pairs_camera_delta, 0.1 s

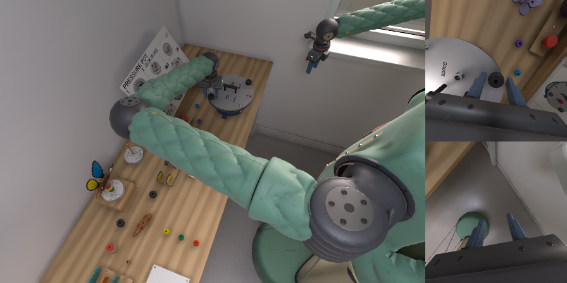R 484 -359 1225, 4 51 86, 71 -62 34, 45. L -8 -226 1234, 4 51 86, -99 -11 11, 44. Base. Camera 1073, -4 -50 -86

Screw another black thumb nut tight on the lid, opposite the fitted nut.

R: position x=+0 y=+0 z=+0 rotation rx=+0.0 ry=+0.1 rz=+0.0 | L: position x=+1 y=+1 z=+1 rotation rx=-0.4 ry=-3.5 rz=-6.0 | base forward=+0 left=+0 turn_left=+0.0
